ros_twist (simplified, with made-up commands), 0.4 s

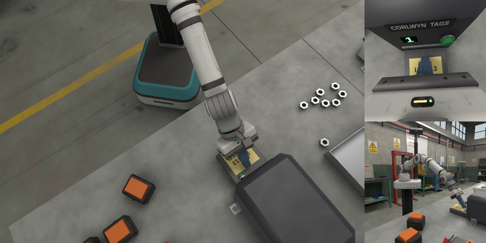R 751 510 906, 42 43 -80, 71 -70 0, 0. Camera 942 435 1698, -34 -17 -93, -21 97 -10

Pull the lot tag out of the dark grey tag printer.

twist: {linear: {x: -0.085, y: -0.084, z: 0.000}, angular: {x: -0.14, y: 0.14, z: 0.00}}
gripper: {position: 0.000}
